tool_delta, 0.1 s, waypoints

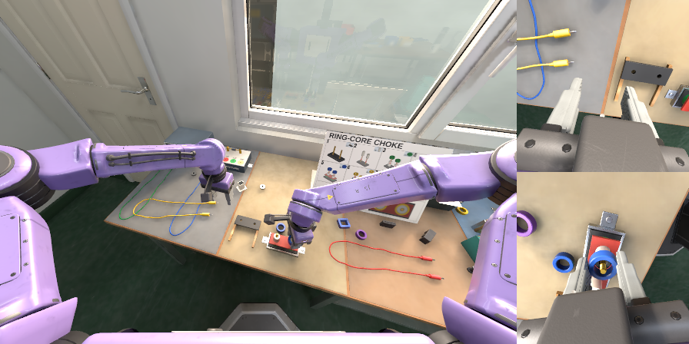R 117 571 226, 0 100 0, 14 0 -99, 35. L -130 513 350, 0 100 0, 96 0 -28, 52. Base. Head 0 47. Camera 1397, 0 73 68, 100 0 0

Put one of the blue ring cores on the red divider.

R500500511499500500465 L500500500500500502500 E501500
